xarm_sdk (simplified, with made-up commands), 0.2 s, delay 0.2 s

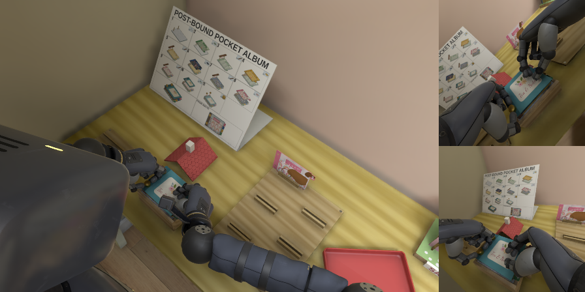R 406 102 89, 8 70 -71, 100 -9 1, 8, tips 15 35 124, 23 58 126, 6 58 125, -10 40 66, -21 39 60. L 415 198 69, -1 0 -100, -87 50 1, 8, tips 17 -30 106, 18 -63 108, 7 -43 74, -10 -40 66, -22 -39 60. Base. Camera 61 -177 896, 54 26 -80, 45 -89 2
right.set_servo_cartesian([406.0, 102.2, 89.2, 178.9, -44.8, 85.3])
right.set_gripper_position(73)
right.move_thumb(15.0, 35.1, 124.0)
right.move_index(23.4, 58.2, 125.7)
right.move_middle(6.4, 58.5, 125.3)
right.move_ring(-9.8, 40.4, 66.4)
right.move_little(-21.3, 39.4, 59.9)
left.set_servo_cartesian([415.0, 197.6, 68.6, 179.7, -0.3, -119.9])
left.set_gripper_position(72)
left.move_thumb(17.4, -30.1, 106.3)
left.move_index(17.8, -63.5, 108.0)
left.move_middle(6.6, -43.1, 73.8)
left.move_ring(-10.2, -40.3, 65.9)
left.move_little(-21.6, -39.0, 59.5)
base.move(0.0, 0.0, 0.0)

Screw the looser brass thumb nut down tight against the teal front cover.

right.set_servo_cartesian([405.5, 102.2, 85.0, 179.7, -44.7, 84.6])
right.set_gripper_position(88)
right.move_thumb(15.0, 35.0, 124.0)
right.move_index(23.3, 58.1, 125.0)
right.move_middle(6.4, 60.7, 127.3)
right.move_ring(-9.8, 40.4, 66.7)
right.move_little(-20.8, 39.4, 59.7)
left.set_servo_cartesian([414.5, 197.6, 67.7, 179.6, -0.3, -120.0])
left.set_gripper_position(0)
left.move_thumb(18.8, -46.2, 97.9)
left.move_index(21.1, -45.7, 97.9)
left.move_middle(6.6, -43.1, 71.3)
left.move_ring(-10.2, -40.3, 62.9)
left.move_little(-20.6, -40.0, 57.5)
